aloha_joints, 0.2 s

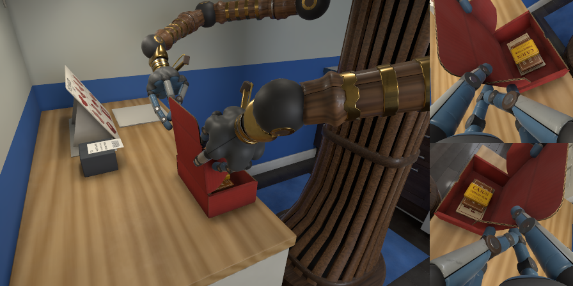R joints 56 85 -103 98 129 -50 37, 697 -123 1067, -1 76 -65, 96 -17 -21, 0, tips 0 27 161, 31 6 190, -1 35 190, -32 2 190. L joints 54 89 -107 99 134 -45 35, 697 113 1065, 0 -76 -65, -96 -18 20, 0, tips 0 -29 159, 30 -6 189, -1 -37 190, -32 -4 190. Torso joints 417. Base. Camera 950 608 1382, -41 -79 -46, -89 46 1
[0.941, 1.553, -1.867, 1.721, 2.345, -0.780, 0.603, 0.00, 0.000, -0.029, 0.159, 0.030, -0.006, 0.189, -0.001, -0.037, 0.190, -0.032, -0.004, 0.190, 0.969, 1.479, -1.791, 1.706, 2.246, -0.871, 0.651, 0.00, 0.000, 0.027, 0.161, 0.031, 0.006, 0.190, -0.001, 0.035, 0.190, -0.032, 0.002, 0.190, 0.417, 0.000, 0.000, 0.000]

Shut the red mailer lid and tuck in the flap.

[0.968, 1.548, -1.879, 1.790, 2.302, -0.689, 0.580, 0.00, 0.000, -0.030, 0.158, 0.032, -0.009, 0.189, -0.001, -0.034, 0.190, -0.034, 0.001, 0.190, 1.002, 1.464, -1.801, 1.777, 2.191, -0.789, 0.641, 0.00, 0.000, 0.029, 0.159, 0.033, 0.008, 0.189, -0.001, 0.032, 0.190, -0.035, -0.003, 0.190, 0.415, 0.000, 0.000, 0.000]
